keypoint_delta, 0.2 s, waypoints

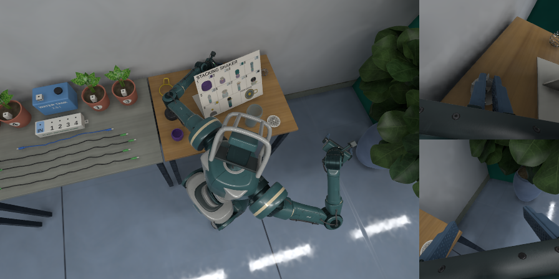R 660 1111 439, 53 57 63, 77 0 -64, 110. L 124 1356 1084, 67 54 50, 60 -1 -80, 11. Base. Camera 2194, 3 93 38, 100 -3 0

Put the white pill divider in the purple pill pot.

L501497499497500505502500497 B500500500
